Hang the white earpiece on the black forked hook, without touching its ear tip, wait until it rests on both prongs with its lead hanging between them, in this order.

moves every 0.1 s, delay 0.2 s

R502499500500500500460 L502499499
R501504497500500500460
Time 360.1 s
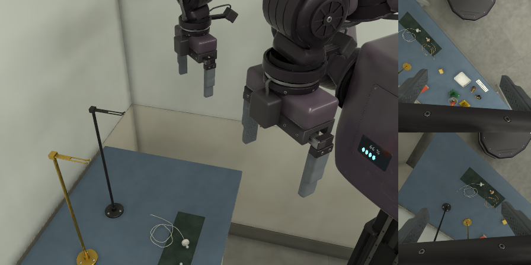C539 R499612437500600500551500414110e566537473 L528587341500600500551500414110e607517312

R500512494500499500460 L502500500
R498523490499494501460
R497534487498489501460
R497539485497485501470
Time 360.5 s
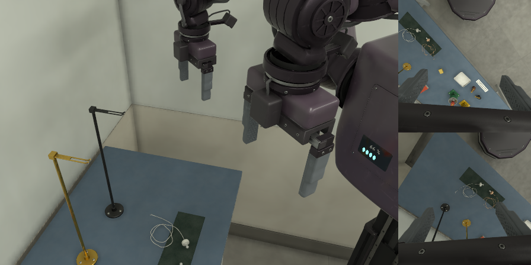C539 R499618435500600499554500416078e563539475 L528587341500600500551500414110e607517312

R496538485497483502500
R497537485497483502500
R498537486496483501500e478512502
R498537487496483501500
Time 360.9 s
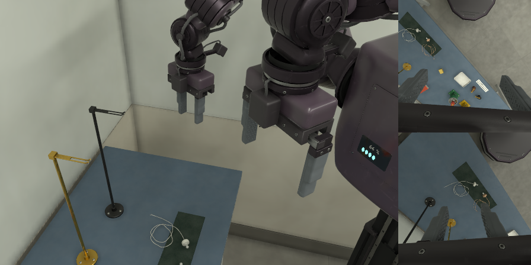C539 R496636428499600495573497432048e553545478 L528587341500600500551500414110e607517312

R498537487497483502500
R498537488497482502500
R498537488496482502500
R498537489496483502500
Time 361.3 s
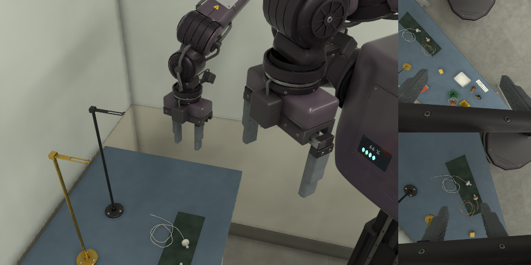C539 R495653423500599489589495455048e542552479 L528587341500600500551500414110e607517312

R498537489497483502500
R499537490497483502500
R499537490497483502500
R499537490497483502500
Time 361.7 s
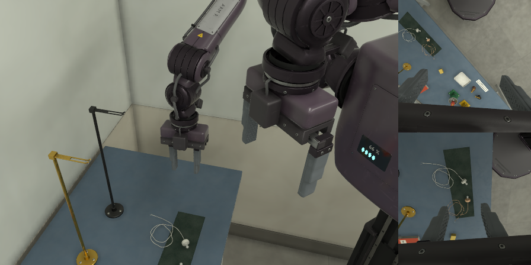C539 R493671418502599484598495480048e532564479 L528587341500600500551500414110e607517312

R499536491497483501500
R499536492496483502500
R499537494497483502500
R500537494497483502500
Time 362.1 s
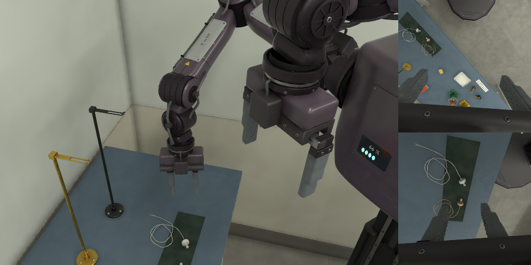C539 R492688414505598479600496507048e528585481 L528587341500600500551500414110e607517312

R502538494497482501500
R501538493497484502500
R500539492498489502500
R500532495499494501500
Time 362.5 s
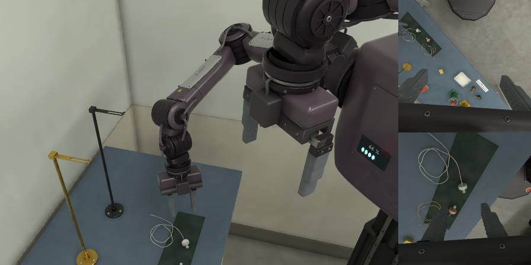C539 R492705411509597476594499533048e531611479 L528587341500600500551500414110e607517312

R500521497
R501510499
hold
hold
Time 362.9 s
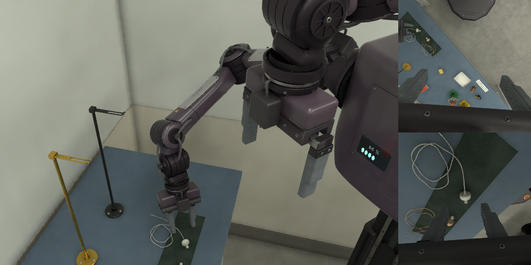C539 R491716410510597476593500538048e531619476 L528587341500600500551500414110e607517312

R501499500
hold
R502503499500499500500
R503508498
R504514496
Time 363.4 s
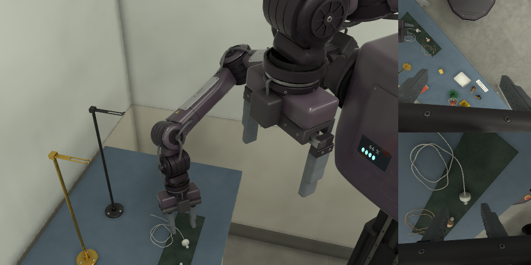C539 R491716410510597476593500538048e531620475 L528587341500600500551500414110e607517312

R504520494
R503522494
R504520494
R503515496
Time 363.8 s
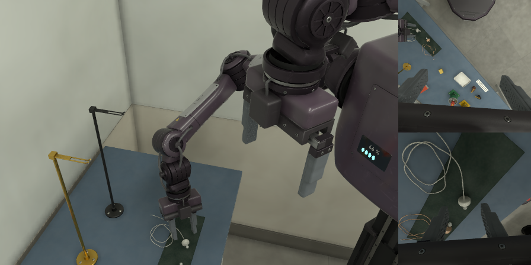C539 R492724408510597476592500539048e532626472 L528587341500600500551500414110e607517312

R502509497
R502504498
R502501499
hold
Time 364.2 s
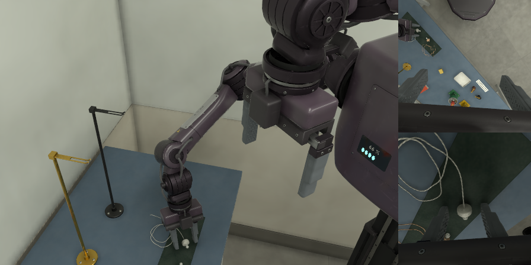C539 R493730406510597476592500539048e532629470 L528587341500600500551500414110e607517312

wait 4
R502498500
hold
hold
R501499499500500500468
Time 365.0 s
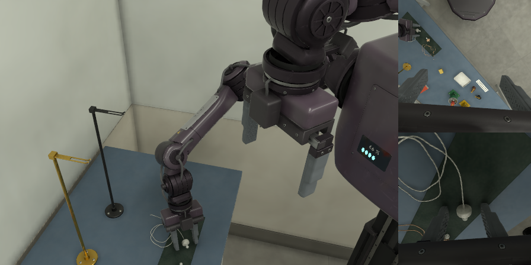C539 R493730406510597476592500539048e533629470 L528587341500600500551500414110e607517312

hold
hold
R502499500
hold
